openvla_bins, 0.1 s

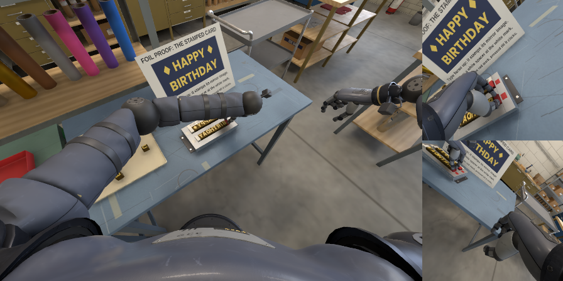R 456 -102 612, -3 49 87, -62 -70 37, 21, tips 15 22 125, 15 72 126, 7 43 74, -10 40 66, -21 39 59. L 70 -91 697, 0 52 85, 56 71 -43, 1, tips 16 -35 123, 16 -58 125, 7 -44 63, -10 -43 56, -22 -42 51. Base. Camera 600, 0 -52 -85

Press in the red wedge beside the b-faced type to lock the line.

128 128 128 128 128 128 56 128 128 128 128 128 128 128 128 128 128 128 128 128 128 128 128 128 128 128 128 128 38 128 134 129 128 122 129 128 127 129 128 129 130 128 129 129 128 128 128
